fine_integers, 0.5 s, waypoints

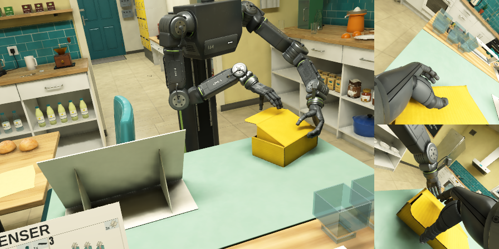R 371 38 154, 27 4 -96, 95 15 28, 81, tips 13 -10 103, 18 88 105, 4 89 105, -11 90 102, -23 85 87. L 547 25 109, -19 -91 -37, -86 -3 50, 45, tips 13 -10 105, 18 -68 105, 4 -68 105, -11 -69 102, -23 -70 91. Base. Camera 1196 -939 636, -77 51 -39, 58 80 -11
37141,3766,15405,19131,22339,3158,8060,1267,-1044,10327,1792,8816,10458,376,8930,10488,-1066,8997,10223,-2276,8538,8706,54666,2522,10911,16384,-11233,5222,4487,1272,-1030,10454,1804,-6786,10515,370,-6767,10529,-1101,-6861,10230,-2296,-6999,9101,0,0,0

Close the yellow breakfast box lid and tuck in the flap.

38630,3796,13464,18781,21931,3940,8060,1249,-1043,10336,1787,8840,10458,381,8942,10487,-1061,9009,10219,-2331,8779,8548,54655,2540,10919,16389,-11231,5223,4538,1250,-1020,10461,1777,-6832,10513,367,-6770,10531,-1104,-6845,10228,-2294,-6947,9201,10,-10,-2
